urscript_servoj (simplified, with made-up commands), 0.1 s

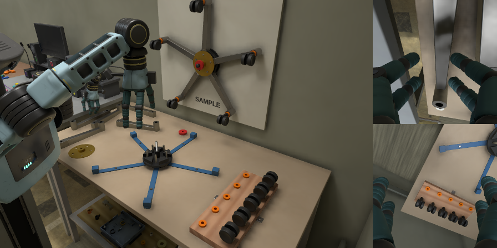R joints 130 -13 -99 28 -55 115 136, 473 35 398, 0 0 -100, 0 100 0, 112, tips 19 -66 131, 19 66 131, -19 66 131, -19 -66 131. L joints 83 141 -96 76 -91 92 -95, -79 694 72, -23 -11 -97, 85 -50 -15, 38, tips 19 27 131, 19 -27 131, -19 -27 131, -19 27 131. Torso joints 622. Base. Camera 711 -611 715, -14 87 -46, 99 15 -1
right: servoj([2.2674, -0.2322, -1.7202, 0.4881, -0.9525, 2.0153, 2.3819])
right: rq_move(0)
right: set_thumb([0.019, -0.066, 0.131])
right: set_index([0.019, 0.066, 0.131])
right: set_middle([-0.019, 0.066, 0.131])
right: set_ring([-0.019, -0.066, 0.131])
left: servoj([1.4424, 2.4621, -1.6832, 1.3229, -1.5943, 1.6062, -1.6561])
left: rq_move(169)
left: set_thumb([0.019, 0.027, 0.131])
left: set_index([0.019, -0.027, 0.131])
left: set_middle([-0.019, -0.027, 0.131])
left: set_ring([-0.019, 0.027, 0.131])
set_torso([0.622])
set_base([0.000, 0.000, 0.0000])

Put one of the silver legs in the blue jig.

left: servoj([1.4519, 2.4561, -1.6816, 1.2926, -1.5638, 1.6334, -1.6805])
set_base([0.000, 0.000, 0.0002])
